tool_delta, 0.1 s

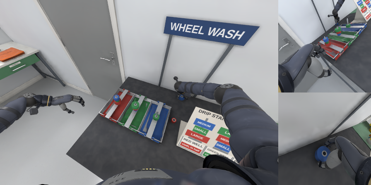R 389 695 532, -2 99 10, 99 0 15, 51, tips 15 12 124, 24 78 125, 6 78 126, -9 41 57, -21 40 52. L -402 548 325, 35 93 -5, -75 25 -61, 60, tips 15 -9 124, 21 -84 125, 4 -84 125, -13 -84 122, -27 -86 109. Base. Head -8 50. Camera 714, 0 77 64, 100 0 0

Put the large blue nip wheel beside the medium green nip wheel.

R502500482500500500485t501514498i500493500m500494499r499501499l500501499 L500500500500500500499t500500500i500500500m500500500r500501500l500501501 B500500500
